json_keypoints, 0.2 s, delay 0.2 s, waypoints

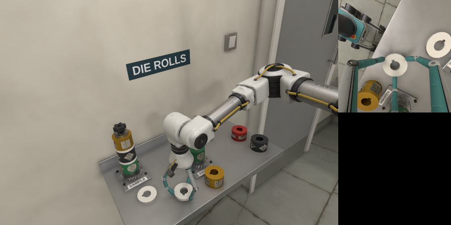R 495 54 824, 0 0 -100, 100 1 0, 69, tips 0 -39 199, 36 22 199, -37 22 199. Base. Camera 67 322 1444, 76 -43 -48, -54 -84 -10
{"arm": {"points": [494.6, 53.6, 944.1, 449.9, 53.4, 824.1, 539.2, 54.0, 824.1], "thumb": [0.0, -39.0, 198.6], "index": [35.6, 21.6, 199.3], "middle": [-36.6, 21.9, 199.2]}, "base": [0.0, 0.0, 0.000]}

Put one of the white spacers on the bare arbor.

{"arm": {"points": [489.6, 49.0, 1007.6, 458.9, 48.9, 885.8, 533.0, 53.7, 889.8], "thumb": [0.0, -16.2, 193.6], "index": [4.9, 2.5, 191.4], "middle": [-5.7, 2.9, 190.8]}, "base": [0.1, 0.5, 0.000]}
